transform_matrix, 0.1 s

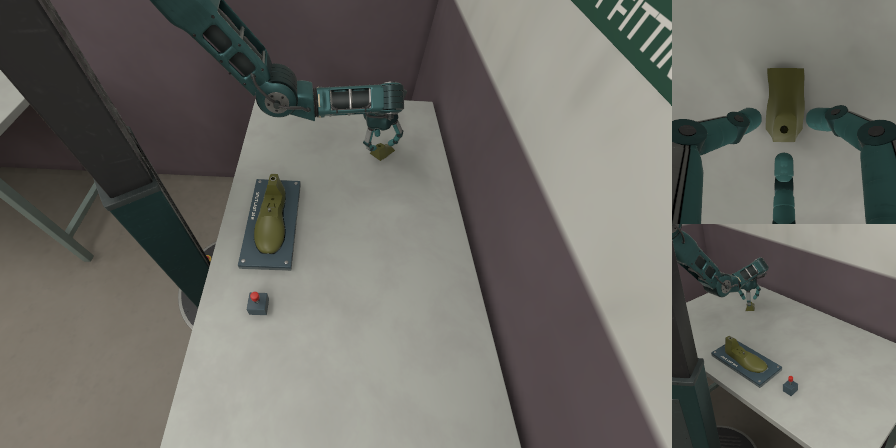R 553 -152 62, 23 4 -97, -34 -93 -12, 46, tips 0 -31 153, 27 16 152, -27 16 152. Base. Camera -30 -694 724, 35 45 -82, 82 -57 4
matrix: 0.911 -0.340 0.234 0.553 -0.358 -0.933 0.037 -0.152 0.205 -0.118 -0.972 0.062; gripper: 0.046; thumb: 0.000 -0.031 0.153; index: 0.027 0.016 0.152; middle: -0.027 0.016 0.152
base: 0.000 0.000 0.000

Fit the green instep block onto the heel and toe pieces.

matrix: 0.910 -0.341 0.235 0.554 -0.359 -0.933 0.037 -0.152 0.206 -0.118 -0.971 0.062; thumb: 0.000 -0.031 0.152
